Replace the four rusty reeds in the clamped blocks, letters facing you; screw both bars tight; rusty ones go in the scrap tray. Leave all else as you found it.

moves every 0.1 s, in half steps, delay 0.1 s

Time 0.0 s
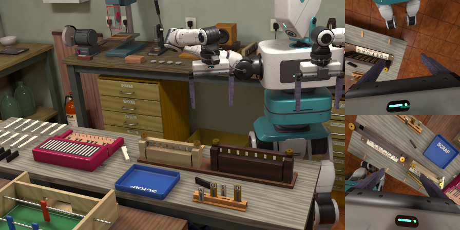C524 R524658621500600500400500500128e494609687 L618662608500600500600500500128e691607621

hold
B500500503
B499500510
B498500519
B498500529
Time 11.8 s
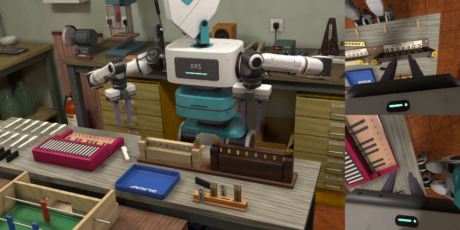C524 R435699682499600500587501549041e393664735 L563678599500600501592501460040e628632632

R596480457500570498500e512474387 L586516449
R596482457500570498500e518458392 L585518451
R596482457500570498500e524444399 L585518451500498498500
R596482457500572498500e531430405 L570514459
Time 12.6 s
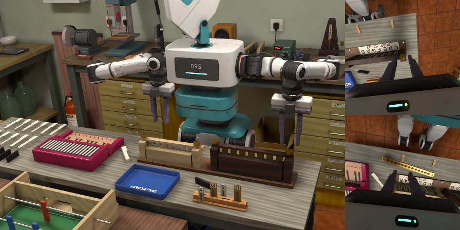C524 R477691663498600500585502447041e410637691 L589683585500600501592500461040e636637639

R594482449499572496500 L498500499498500500500
R584486439498572499500
R569490422498572499500 L500500500
R555496409500572498500
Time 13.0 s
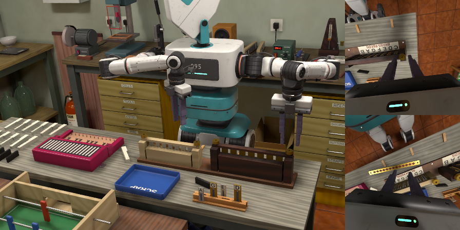C524 R496688650499600501545501411041e427631677 L589683584500600500592500461040e636637640

R545500404500570498500
R541500401498568499500
R537500404498568499500
R531500420498556499500
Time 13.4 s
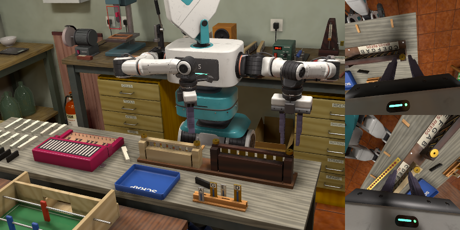C524 R505688629500600502493502400041e443629669 L589683584500600500592500461040e636637640

R521500443498538499500
R510500466496522499500
R503500487
hold
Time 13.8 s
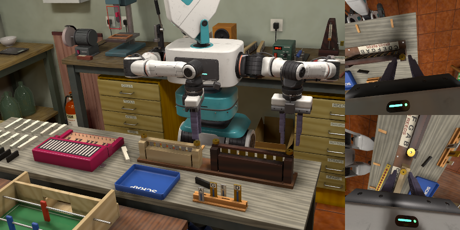C524 R508688621500600500474500403041e450629667 L589683584500600500592500461040e636637640

R500500500500500500500
hold
R500500500
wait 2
R498508499500504500500 L500508500500506500500
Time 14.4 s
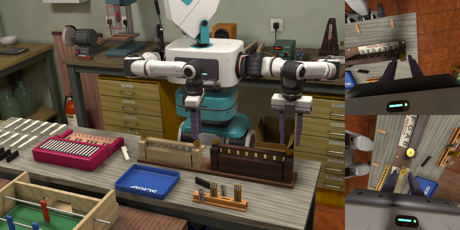C524 R508688621500600500474500403041e450629667 L589683584500600500592500461040e636637640

R498518499500508500500 L500518498502510500500
R498530499500512500500 L497532497502514500500
R498538499500514500500 L497540497500518500500
R498534499500510500500 L500534498498516500500
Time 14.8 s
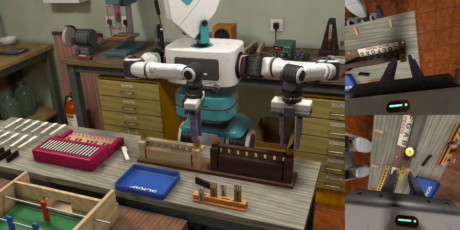C524 R508693620500600500468500405041e449632667 L589688584500600501588500453040e636638640

R500524500500508500500 L500524500500510500500
R500512500 L500512500500504500500
R500504500
hold
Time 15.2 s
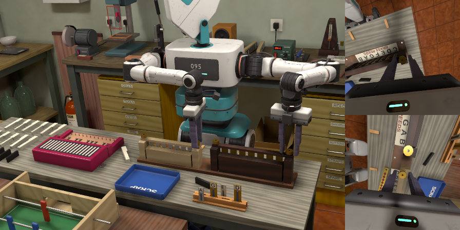C524 R508697620500600500463500407041e449633667 L589693584500600500585500447040e637639640

R500500500500500500460 L500500502500500500460
R500500500
hold
hold
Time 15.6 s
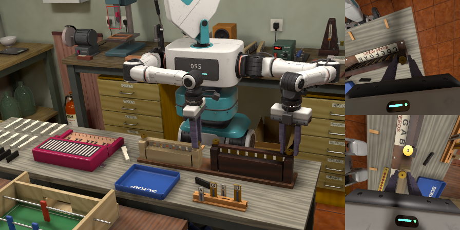C524 R508697620500600500463500407026e449633667 L589693584500600500585500447025e637639640

hold
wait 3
R500500500500454500500 L500498498500454500500
R500500500500408500500 L500498498500406500500
R500500500500392500500 L500498498500392500500
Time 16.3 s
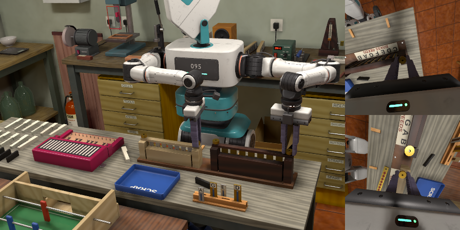C524 R508697620500600500486500401025e449634666 L589693584500600500595500469025e637639640

R500500500500390500500 L500498498500392500500
R500500500500390500500 L500498498500390500500e500494502
R500500500500392500500 L502498500500390500500
R500500500500392500500 L502498500500392500500
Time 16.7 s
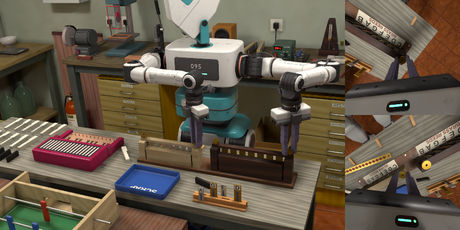C524 R508697620500600500564500423025e449635666 L588693584500600501587500549025e637639640

R500500500500392500500 L502498500500392500500
R500500500500392500500 L502498500500390500500
R500500502500390500500 L502498500500390500500
R500500502500390500500 L502498500500390500500
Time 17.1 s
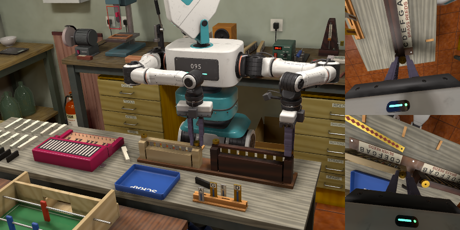C524 R508697620500600500600500495025e449636666 L588693584500600501522499597025e637639640

R500500502500392500500 L502498501500390500500e503496505
R498500500500392500500 L502498501500392500500
R498500500500392500500 L502498501500392500500
R498500500500392500500 L502498501500390500500
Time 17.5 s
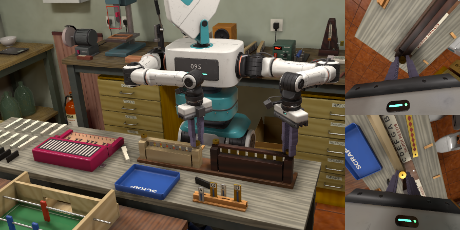C524 R508697620500600500571500571025e449637666 L588693584500600500443500582025e637639640

R498500500500392500500 L502498501500390500500
R498500500500392500500 L503498503500392500500e503494505
R498500500500390500500 L501498504500392500500
R498500500500390500500 L501498504500392500500
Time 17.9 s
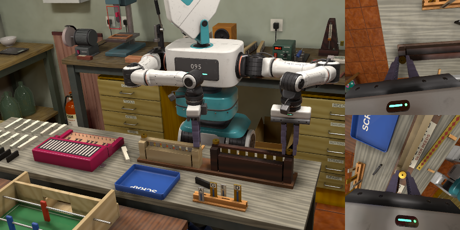C524 R508697620500600500496500600025e449638666 L588693584500600500401500513025e637638640

R498500500500392500500 L501498504500392500500
R498500500500392500500 L501498504500390500500
R498500499500392500500 L500500502500390502500
R498500499500392500500 L499500502500392502500
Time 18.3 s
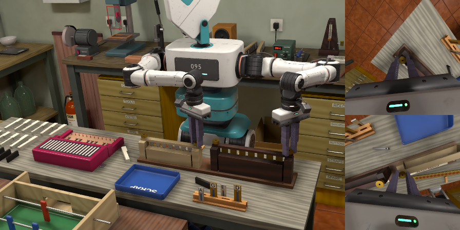C524 R508697620500600500423500564025e448638666 L589693584500600500424500435025e637639640

R500500498500392500500 L499498502500392500500e500494502
R500500498500392500500 L499498502500392500500
R500500498500392500500 L499498502500392500500
R500500498500390500500 L498498500500390502500
